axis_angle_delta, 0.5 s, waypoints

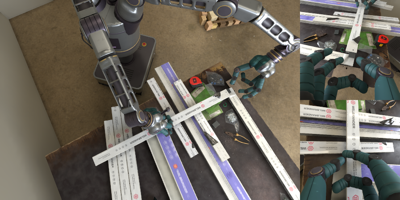R 642 554 77, -19 45 -87, 73 66 18, 61, tips 0 -35 232, 37 -13 213, 0 55 235, -37 -35 156. L 282 955 110, 59 -41 -69, -57 -82 -1, 47, tips 0 39 232, 37 -78 235, 0 -37 235, -37 35 156. Camera 809 497 1175, -25 -7 -97, -27 96 0

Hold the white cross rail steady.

right position: 0.4 -0.1 -1.1; rotation: 0.41 -0.87 0.26 1.8; gripper: 3.8; thumb: 0.0 0.7 0.1; index: 0.0 0.1 0.0; middle: 0.0 -1.7 -0.2; ring: 0.0 0.0 0.0
left position: 0.0 0.0 0.0; rotation: -0.63 0.50 0.60 0.1; thumb: 0.0 0.0 0.0; index: 0.0 -0.1 0.0; middle: 0.0 0.0 0.0; ring: 0.0 0.0 0.0
